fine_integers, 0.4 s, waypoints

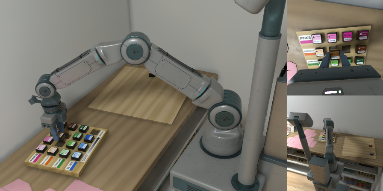R 627 281 68, 0 0 -100, 24 -97 0, 32. Base. Camera -219 945 877, 46 -70 -54, -85 -52 -5
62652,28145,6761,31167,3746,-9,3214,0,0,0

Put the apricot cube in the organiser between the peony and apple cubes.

62665,28768,6543,31198,3651,111,2014,-1,-1,-4
